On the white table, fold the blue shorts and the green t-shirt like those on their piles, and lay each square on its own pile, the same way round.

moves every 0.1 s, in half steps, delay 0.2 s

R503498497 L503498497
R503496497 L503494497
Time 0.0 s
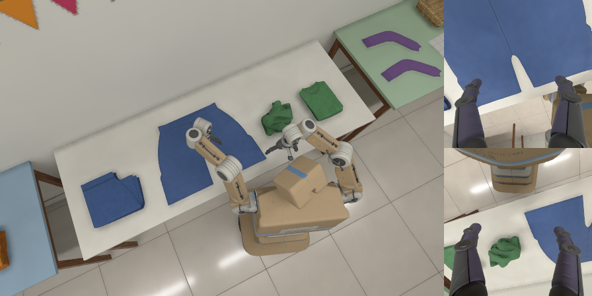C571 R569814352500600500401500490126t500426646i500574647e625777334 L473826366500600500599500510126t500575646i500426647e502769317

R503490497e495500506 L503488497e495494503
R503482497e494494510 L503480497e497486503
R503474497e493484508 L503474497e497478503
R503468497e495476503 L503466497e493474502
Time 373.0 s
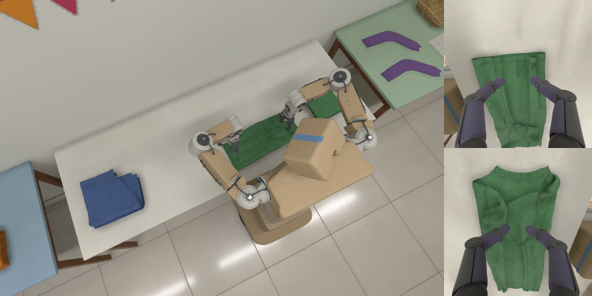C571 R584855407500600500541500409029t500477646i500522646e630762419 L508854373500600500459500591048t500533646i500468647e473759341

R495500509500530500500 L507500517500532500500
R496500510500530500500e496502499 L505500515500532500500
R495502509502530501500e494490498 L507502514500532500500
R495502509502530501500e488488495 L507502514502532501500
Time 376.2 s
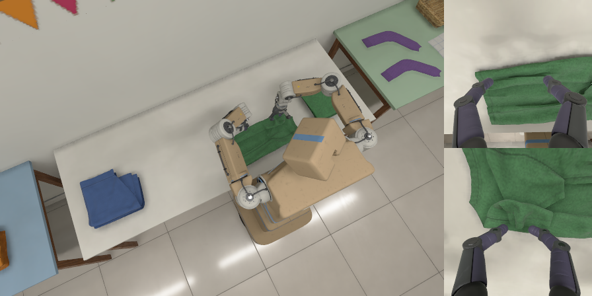C571 R575861422500600500414500449033t500475646i500525646e623768417 L516862396500600500590500543089t500553646i500447647e496760355

R500514500t500507498i500490498 L508518485
R499514502t500498501i500503502 L509518484
R497514500 L509516487
R498512499t500496501 L508514488
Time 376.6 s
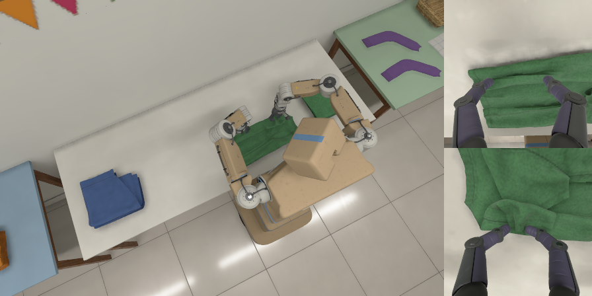C571 R575865423500600500414500448025t500479645i500520645e622771417 L518866394500600500590500543089t500553646i500447647e495763355

R501510498 L504510493
R501508498i500501500 L501506496
R501506498 L500504497e496518502
R501508496 L501506496
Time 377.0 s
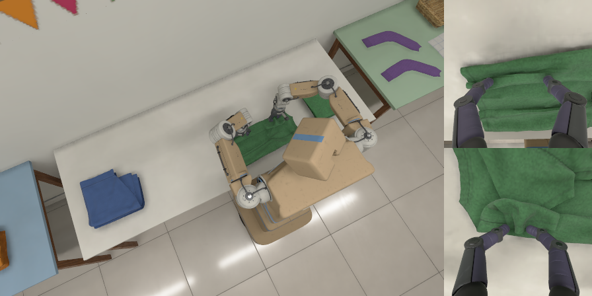C571 R574868423500600500414500448029t500477646i500522647e621773416 L519870392500600500590500543089t500553646i500447647e496765356

R501508496 L501506496
R501506498 L503504497
R501504498 L500502497
L500500497
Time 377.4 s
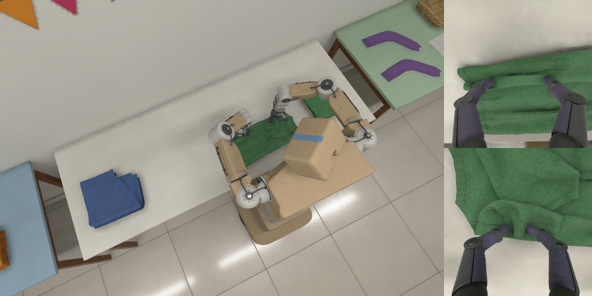C571 R574871423500600500414500448030t500476646i500523647e621775416 L519871392500600500590500543089t500553646i500447647e495767355

R500500497 L500500497
hold
hold
L501498498
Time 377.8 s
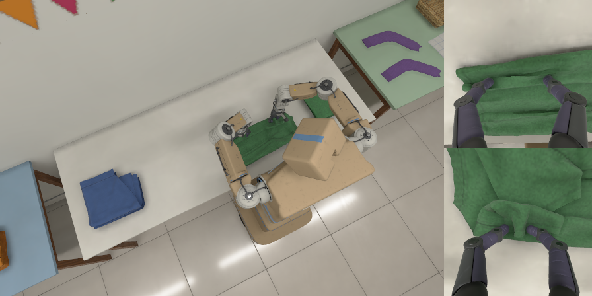C571 R574872423500600500414500448030t500476646i500523647e621775416 L519872392500600500590500543089t500553646i500447647e495768356

hold
Rt500504500i500495500
R501498498
Rt500504500i500495500
Ri500497499
R501498496t500511496i500483493
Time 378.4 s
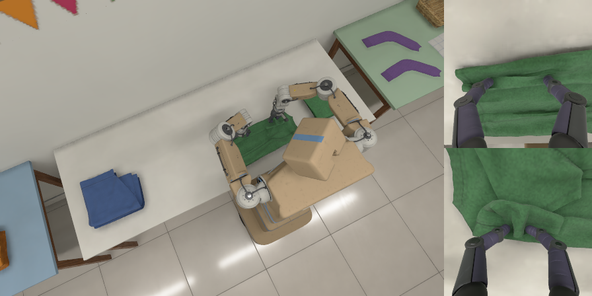C571 R574872423500600500414500448024t500479646i500520647e621775416 L519872392500600500590500543089t500553646i500447647e495768356

Rt500519492i500472487
hold
R501498498t500509497i500488495
Rt500511496i500484493
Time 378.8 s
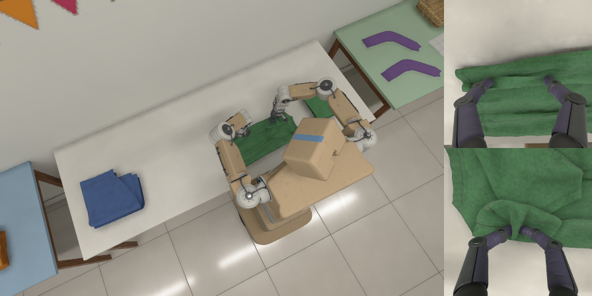C571 R574872423500600500414500448001t500489643i500506642e621776416 L519872392500600500590500543089t500553646i500447647e495768356

Rt500517492i500477487
Rt500518491i500475486
R501498498t500519491i500475485
Ri500474485
hold
R501498496t500519490i500473484
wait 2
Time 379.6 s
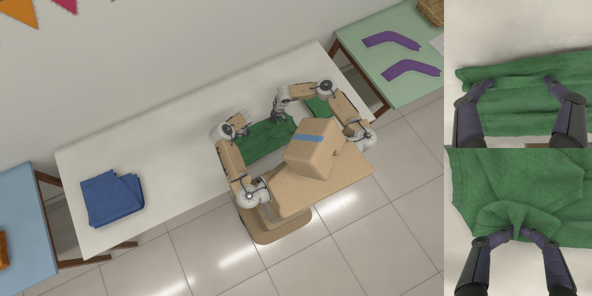C571 R574872423500600500414500448000t500490644i500506643e621776416 L519872392500600500590500543089t500553646i500447647e495768356

R501498498
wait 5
R502490494504494501500 L501498496
R504482490507486501500 L502500494
R504478490509482502500
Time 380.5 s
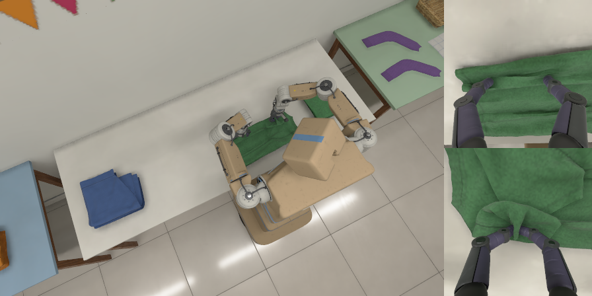C571 R574872423500600500415500448000t500490644i500506643e621776416 L519872392500600500590500543089t500553646i500447647e495768356

R504478490506482502500 L502498494
R504478490506482502500 L501498493
R503480487509480502500
R505484486510478501500e503478500 L502498494
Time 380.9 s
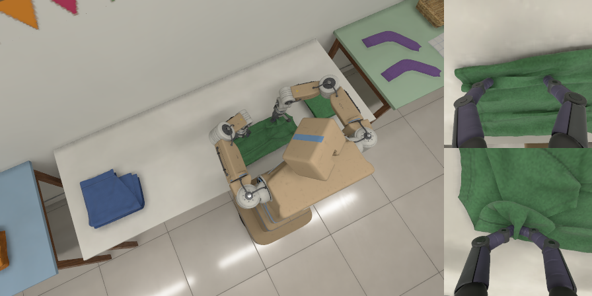C571 R575868422498600505422502437000t500490644i500506643e623773417 L520873391500600500590500543090t500553646i500447647e495768356

R508486485513474501500e500480500
R507488483513472501500 L502498494
R506488484513472501500 L502498494
R509490484513472501500 L502500491
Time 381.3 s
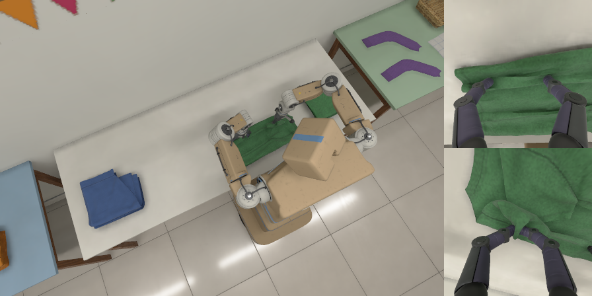C571 R576865419495599513434507425000t500490644i500506643e624768417 L520873390500600500590500543090t500553646i500447647e495768355

R509488484513472501500
R506488484514472499500 L502498494
R506490484514472499500 L502498494
R508494485511472496500 L502498494i500499499
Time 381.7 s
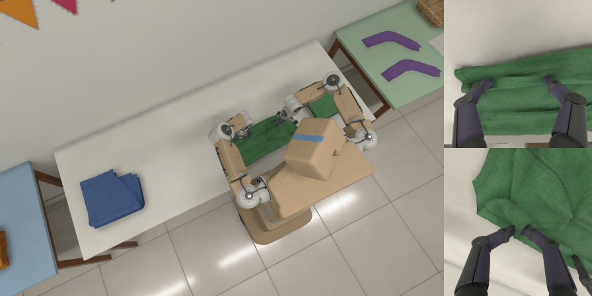C571 R577863416491597521452514414000t500490644i500506643e625766418 L520873389500600500590500543090t500554646i500447647e494768355

R509496487508470494500 L502498494
R508498485507472492500
R508498485507472492500 L500498494
R508498488508470494500 L501498493
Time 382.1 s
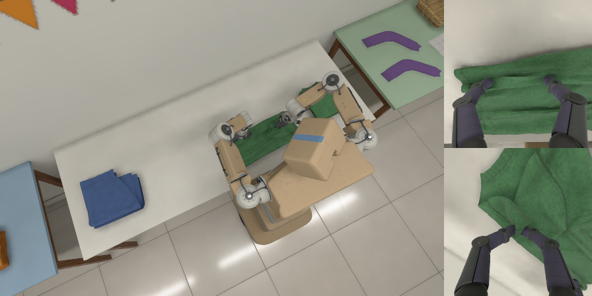C571 R579863414488596526472522407000t500490644i500506643e624765417 L521873389500600500590500543090t500554646i500447646e494768355

R509500487508470494500 Li500500501
R509500487507472492500e490494496 L501496496
R506498487507472492500 L502496494
R506498487507472492500
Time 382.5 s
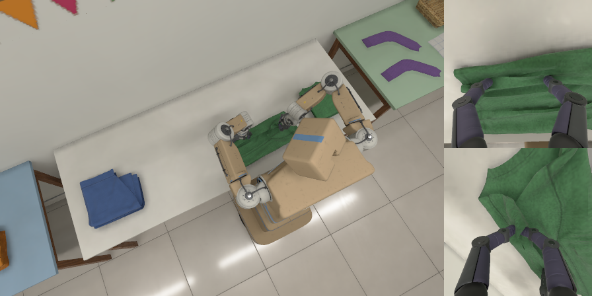C571 R581863411487595529494528404000t500490644i500506643e623764417 L521873388500600500590500543091t500554646i500446646e494768355

R509500487507470492500 L501498496i500501500
R508502488502472491500 L501498496
R505502491499472492500 L502498494
R505502494497472492500
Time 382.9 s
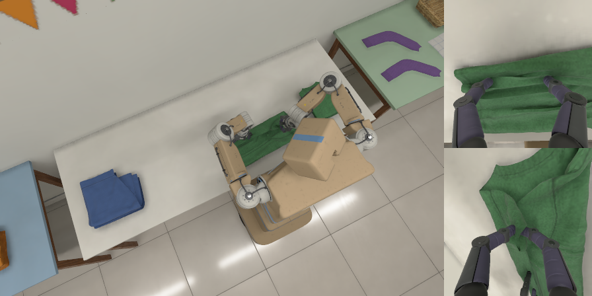C571 R582863409486594530517533407000t500490644i500506643e621763416 L521873388500600500590500543090t500554646i500447647e494768355

R505504494495472490500 L501498496
R505504494495474490500
R505502494495474490500 L501498496
R504502493495472490500
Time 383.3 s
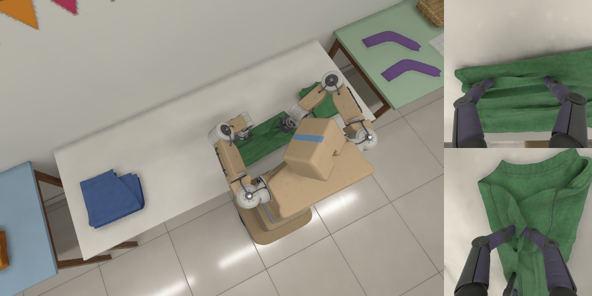C571 R583865408487596525538528412000t500490644i500506643e623763417 L522873387500600500590500543090t500554646i500447647e494768355

R504504493497472492500 L501498496i500499500
R505504494497472492500 L500498494
R505502494495472490500
R504502493496472489500e494494498 L501498496
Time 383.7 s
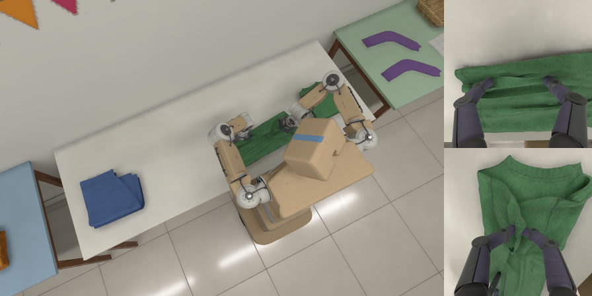C571 R584866407489597520557523421000t500490644i500506643e625764417 L522873387500600500590500543090t500554646i500448647e494768355

R504504493498474490500e490496496
R504504493497474492500e494496498 L501498496
R505502494497474492500e494498498 L501498496
R504500495497484495500t500520490e500500500
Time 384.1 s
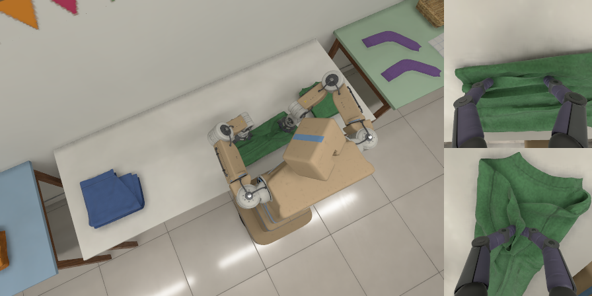C571 R585868405492599515574516434000t500490644i500506643e624763417 L522873386500600500590500543090t500554646i500447647e493768355

hold
R500498497500500500500
Ri500473483 Li500498500
Ri500472483
Rt500520489
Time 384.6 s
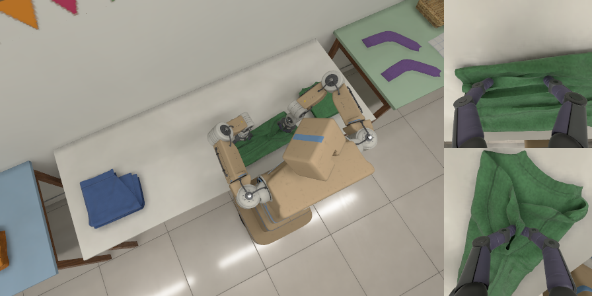C571 R585868405494599512580512441000t500490644i500506644e624762417 L522873386500600500590500543090t500554646i500447647e493768355

hold
L500498497
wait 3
R503498497500496500500 L498498499
R504498495500492497500 L499498502
R502500494500492497500 L497500503
R501500496498492499500 L497500503
R502500494498492499500 L496498505i500499500
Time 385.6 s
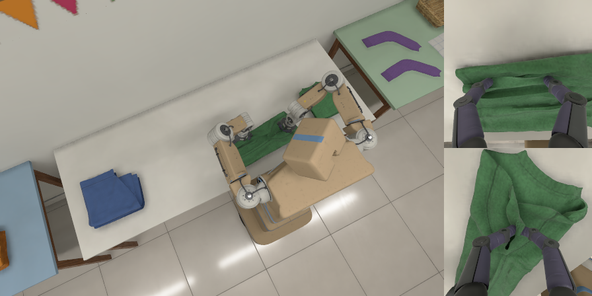C571 R585868405494599512582512444000t500490644i500506644e624762417 L522873386500600500590500543090t500554646i500447647e493768355

R502498494498492499500 L498498506
R502498494497492497500 L499498504
R504498495498492499500t500519490i500473484 L497498503
Rt500511494i500483491 L497498503
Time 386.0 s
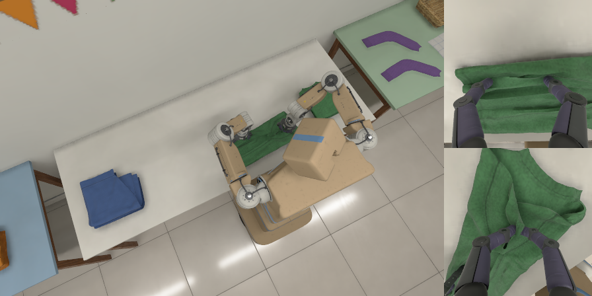C571 R586869404495599511585510448000t500490644i500506644e623763417 L521873388500600500590500543091t500554646i500447647e494768355

R501498496t500495500i500504500 L497498503
R501496496t500483502i500520503 L497498503
Rt500481502i500524503 L497498503
Rt500484502 L499498502i500500499
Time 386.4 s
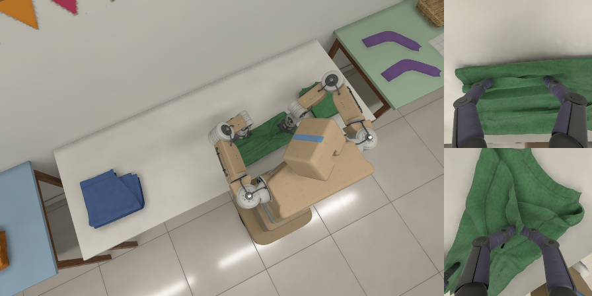C571 R586869403495599510587509451000t500489644i500506644e624763417 L520873389500600500590500543091t500554646i500447647e494768355

R503496497t500494500i500509501 L499498502i500500499
L500498503i500501500
R501496496 L500498503i500500501
L499498502
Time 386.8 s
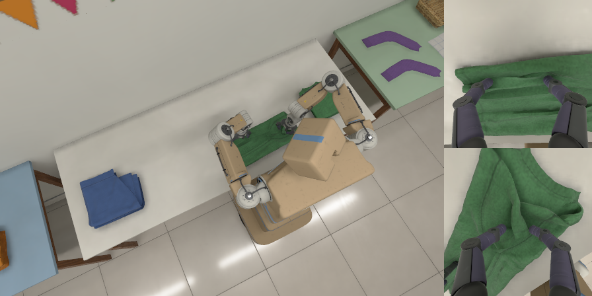C571 R586869403495599510587509451041t500470646i500528647e624762417 L520873390500600500590500543090t500554646i500447646e495769355

R502496494498500499500 L499498502
R505492491497506497500 L499494502
R508488488494512498500 L498488499
R509486484491514498500 L500484497
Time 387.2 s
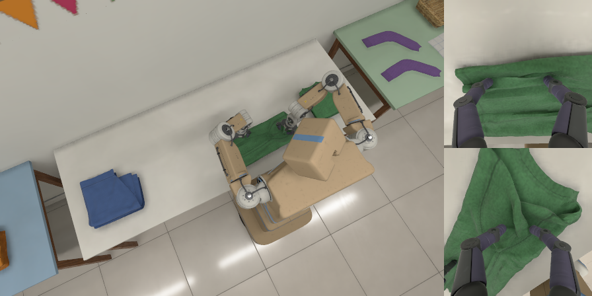C571 R587868403495599509587509451041t500471646i500528647e624762417 L519873391500600500590500543090t500554646i500447647e495769356

R509486484490516496500 L501484498
R510486485491516495500 L501484498
R509484487493516496500 L500482497
R502476491496518499500 L498472493
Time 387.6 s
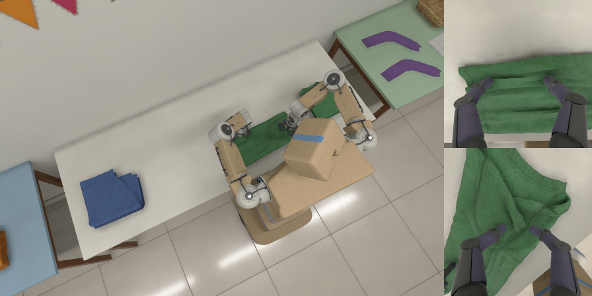C571 R589866400498600504582504442040t500471646i500528647e625761417 L519871391500600500590500543090t500554646i500447647e495767355

R496466499497522500500 L499462492
R493462502500524500500 L501456490
R495462503500522500500 L499456489
R495460503500522500500 L498456490
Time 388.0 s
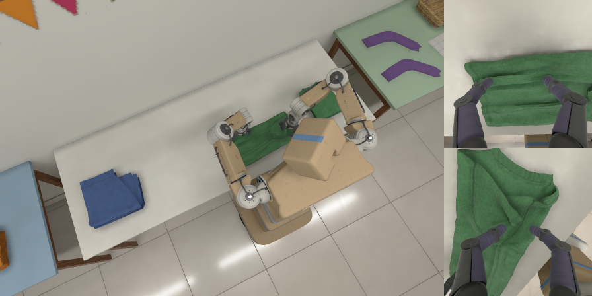C571 R589861398500600500573500431040t500471646i500528647e627758417 L519865391500600500590500543090t500554646i500447647e493763354

R495462503500522500500 L499458492
R497476500500514500500 L501474493
R498492499 L501490496
hold
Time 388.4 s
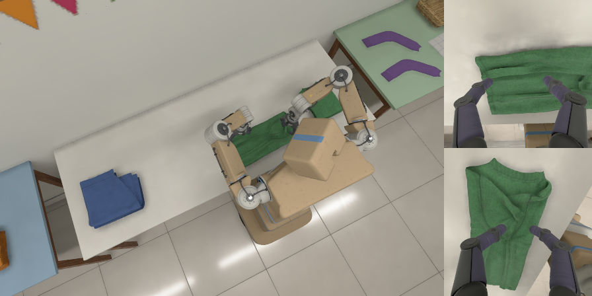C571 R588853400500600500560500420040t500471646i500528647e629753417 L519856389500600500590500543090t500554646i500447647e491757352

hold
B499500500
B492501500
B480503500
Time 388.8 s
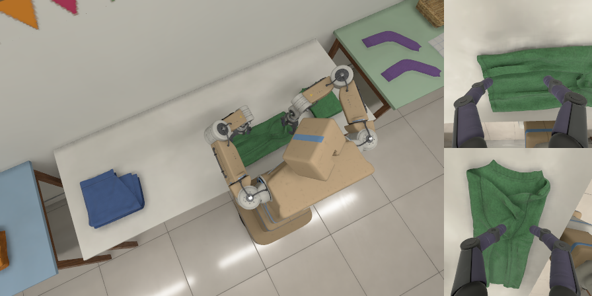C571 R587853400500600500558500419040t500471646i500528647e629753417 L519855389500600500590500543090t500554646i500447647e491756352

B474505500
B479504500
B491501502
R498502509498500499500 B499500510
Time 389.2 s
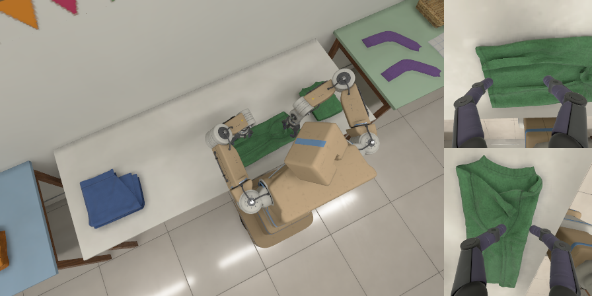C571 R590853393500600500558500419040t500471646i500528647e631753410 L521855382500600500590500543090t500554646i500447647e493756345

B501500523
R500496497 B500500536
B500500547
B500500558
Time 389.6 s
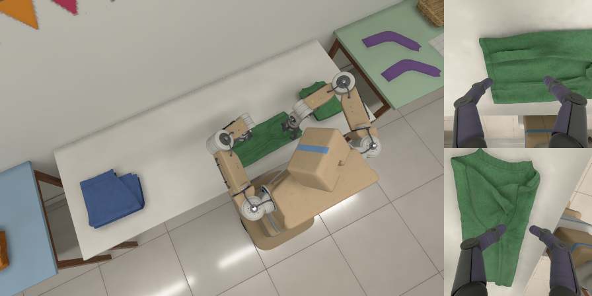C571 R587853392500600500561500421040t500471646i500528647e628753409 L519856378500600499589500547090t500554646i500447647e492756340

B500500565
B500500571
B500500575
B500500576
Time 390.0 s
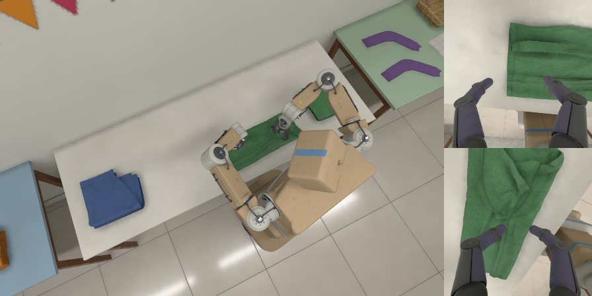C571 R573853389500600500573500432040t500471646i500528647e610753414 L508855364500600500580500560090t500554646i500447647e487756323

B500500572
B500500567
B500500559
B500500550
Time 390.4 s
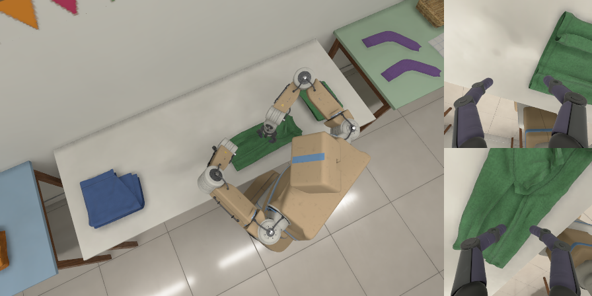C571 R554853383500600500587500450040t500471646i500528647e584753415 L496855344500600500564500577090t500554646i500447647e486756299

B500500539
B500500527
B500500513
hold
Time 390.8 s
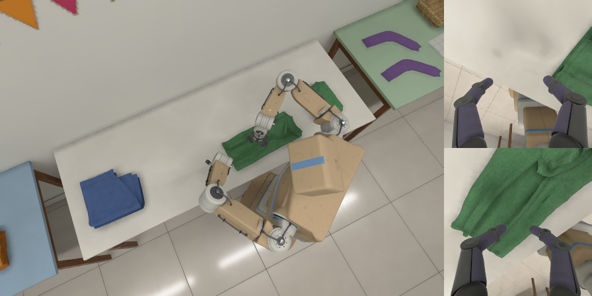C571 R542853376500600500593500464040t500471646i500528647e567753413 L491855329500600500551500586090t500554646i500447647e487756283

R503498500
hold
hold
R485498505500488500500t500501500i500499500 L519498506505510504500t500498500i500501500
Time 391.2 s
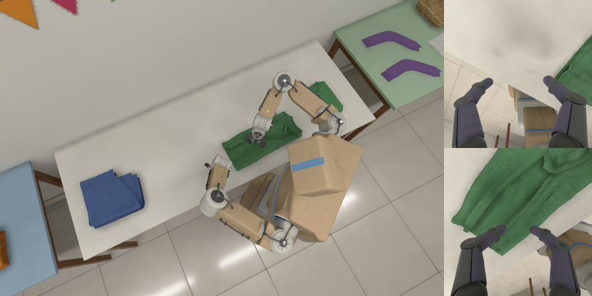C571 R540853375500600500594500466040t500471646i500528647e565753413 L490855327500600500549500587090t500554646i500447647e488756281

R470498513500476500500t500503500i500495499 L535496515509520505500t500488500i500511500
R464496516500470500500t500500501i500499500 L542496519510522506500
R463496515500470500500t500501500 L541498517509522508500i500511500
R461498517502470501500 L542498516509524508500t500496500i500511500
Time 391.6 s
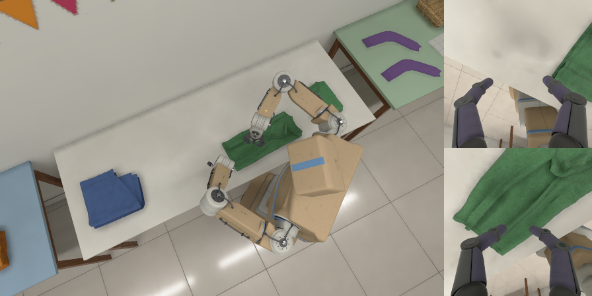C571 R537853377500600500597500475039t500472646i500527647e564753412 L494855329498600503556499583086t500551646i500449647e488755282

R461498517500470503500 L541496517510524506500t500497500i500512500
R461496517499470502500 L541496517510522506500t500496500i500512500
R461498514500472500500 L538500517510522506500t500489500i500510500
R444510506502472501500 L534508522511522509500t500488500i500506500
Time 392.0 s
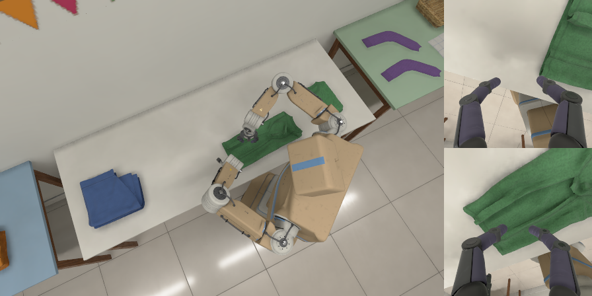C571 R528853381500600500600500497037t500473646i500527647e563753410 L502855334494599511569497572062t500541646i500463647e490755284

R428522497502470501500 L527516527514522512500t500497500i500506499
R420528494502468501500 L519520527515522513500t500490497i500518495
R417528494502468501500 L519522527515522513500t500495499i500507498
R422526495502472501500e460564427 L522520527514522512500t500488497i500513496
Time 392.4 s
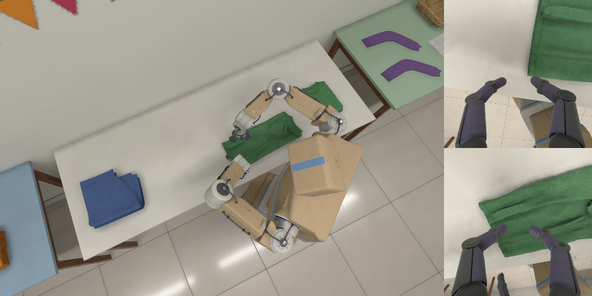C571 R516855383501600500598500519037t500473646i500527647e557755403 L509857339489597520580497560042t500530646i500472647e493756289

R426526496500472503500e465578419 L520518526512520513500t500501501i500491502
R453516496499482502500e479558433 L514512518508514509500
R483502495500492503500e491524468 L506502508505506504500
hold
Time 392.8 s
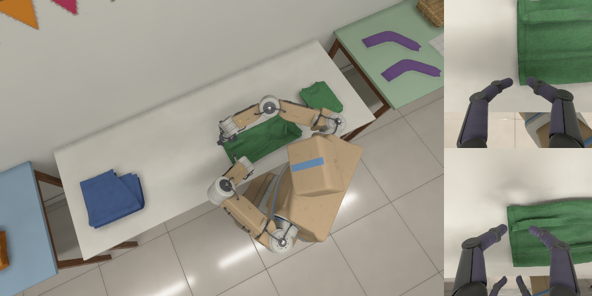C571 R499862382501600500592499540037t500473646i500527647e549768387 L513862345484594531589500546022t500522644i500484644e496761293

L501496498
hold
hold
hold
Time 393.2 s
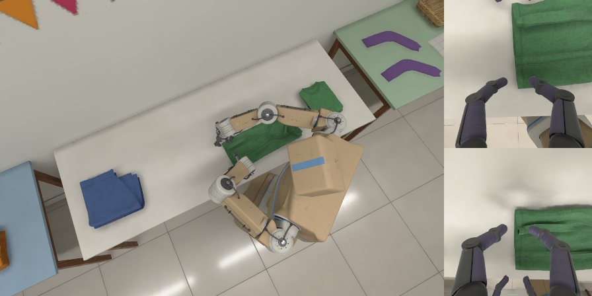C571 R496863381500600500590500544037t500473646i500527647e548770384 L513863347484593534590500543037t500527646i500473646e496761294

R506496500
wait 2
R507510501 L506510500
R510522504 L511522502
R510526504 L513526503e499536507
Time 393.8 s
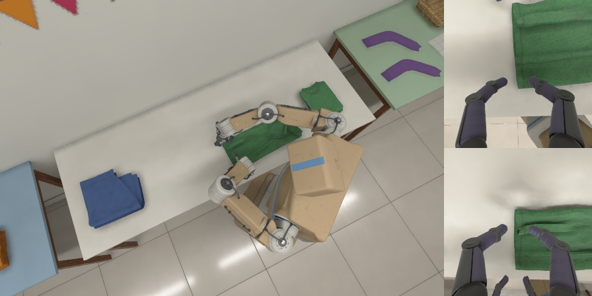C571 R496862381500600500590500543037t500473646i500527647e548770384 L513863347484593534590500543037t500527646i500473646e496761294

R510526504 L514524502e494540500
R507522501e499530492 L508520499
R504514498 L504516498
R505514497 L501514498
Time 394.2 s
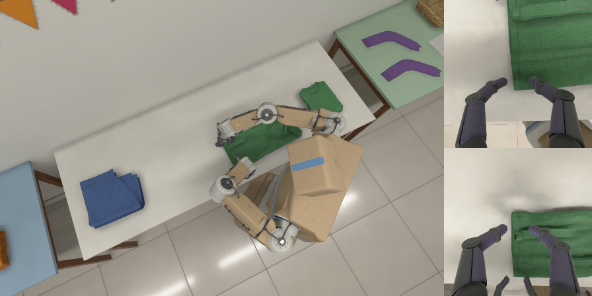C571 R498868382500600500590500543037t500473646i500527647e548774385 L515868347484593533590500543037t500527646i500473646e497768295

R504512498 L501512498
R504506498
L501500498
hold
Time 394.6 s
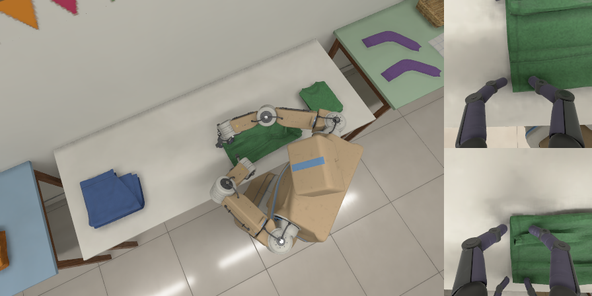C571 R498872382500600500590500543037t500473646i500527647e548778383 L516872347484593534590500543037t500527646i500473646e497771295

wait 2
R504498498 L503498500
R506500500 L502500501
R506502500 L500502500
R504502498 L500502500
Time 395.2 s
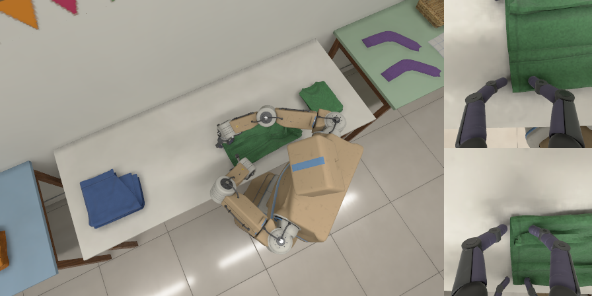C571 R498873382500600500590500543037t500473646i500527647e548778383 L516873347484593534590500543037t500527646i500473646e497772296

R504502498 L500502500
R504504498 L502502501
R504502498 L502502501t500501501
hold
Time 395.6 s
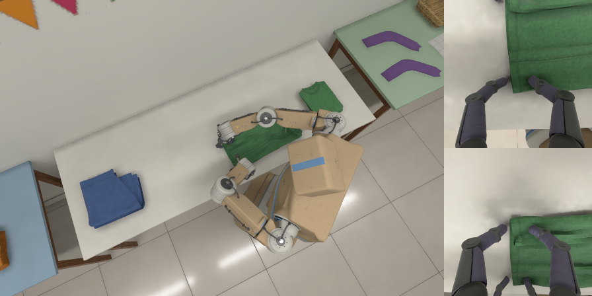C571 R498873382500600500590500543037t500473646i500527646e548779383 L515873348484593534590500543037t500527646i500473646e497772296

L501502498
Ri500501501 Lt500502501
hold
hold
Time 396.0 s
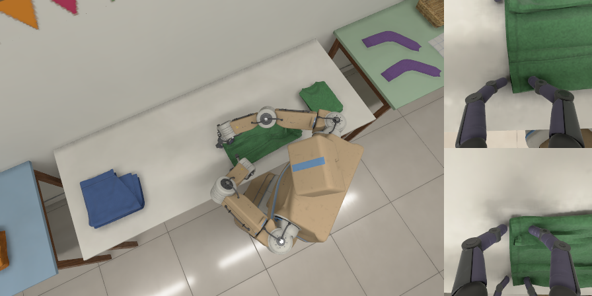C571 R498874382500600500590500543037t500473646i500526646e548779383 L515874348484593534590500543036t500526646i500473646e497773295

R504502498 Lt500503501
Ri500502501
hold
hold
Ri500502502 Lt500503501
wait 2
Rt500502500i500498500 Lt500497500i500504500
Rt500510497i500486496 Lt500496500
Rt500503499i500494499 Lt500499500i500501500
R501500498t500511497i500482495 Lt500493498i500508498
R501498498t500500501i500499501 Lt500499500i500500501
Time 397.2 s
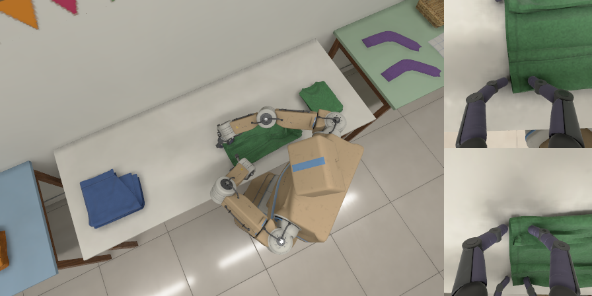C571 R498874382501600500590499543032t500476645i500524646e548779382 L515874348484593534590499543033t500525646i500476646e497773295

R501500498t500508498i500490497 Lt500492498i500511497
R504500498t500510497i500487496 L501502498t500488496i500518493
R504500498t500507498i500492498 Lt500486496i500520493
Rt500502501i500498501 Lt500493498i500510497
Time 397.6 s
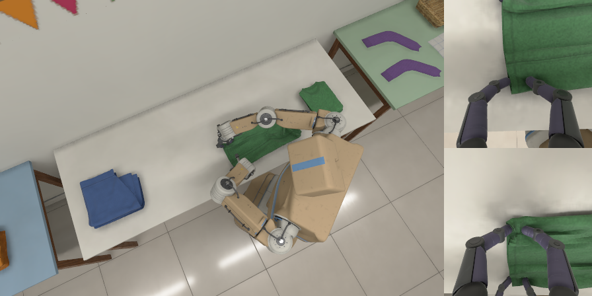C571 R498874382500600500590500543015t500482644i500514644e548780382 L515874348484593534590500543026t500522645i500479646e497773295

R504500498i500502502 L501500498t500499501i500500502
Rt500499502i500503503 L501500498t500501502i500497503
Ri500504502 L501502498t500502502i500496503
R506502500i500504502 Lt500502502i500496502
